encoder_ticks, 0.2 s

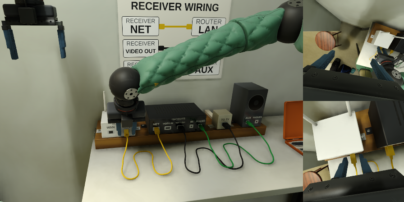R joints 113 0 -107 101 -95 75 -75, 675 269 873, 42 -3 -91, -7 -100 0, 35. L joints 146 63 -126 100 115 -101 31, 684 496 1130, 0 0 -100, 0 -100 0, 110. Torso joints 469. Camera 62 329 1213, 91 -21 -36, -23 -97 1
3337,2049,833,3193,964,2902,1197,35,3710,2766,611,3180,3352,895,2402,110,469

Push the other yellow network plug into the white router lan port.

3340,2049,836,3196,968,2905,1199,35,3710,2767,611,3181,3352,895,2402,110,469
